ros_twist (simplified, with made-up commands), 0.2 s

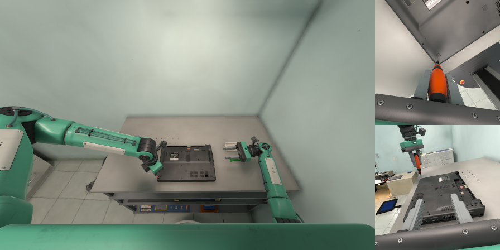R 526 -228 118, -1 99 -12, 100 1 0, 50. L 415 165 122, 0 0 -100, -72 -70 0, 26. Base. Head 0 46. Camera 136 0 758, 69 0 -72, 0 -100 0

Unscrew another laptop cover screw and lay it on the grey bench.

right_twist: {linear: {x: 0.000, y: 0.000, z: 0.000}, angular: {x: 0.00, y: 0.00, z: 0.00}}
right_gripper: {position: 0.050}
left_twist: {linear: {x: 0.000, y: 0.000, z: 0.000}, angular: {x: 0.00, y: 0.00, z: -2.05}}
left_gripper: {position: 0.000}
cmd_vel: {linear: {x: 0.000, y: 0.000}, angular: {z: 0.00}}
head: {pan: 0.00, tilt: 0.00}
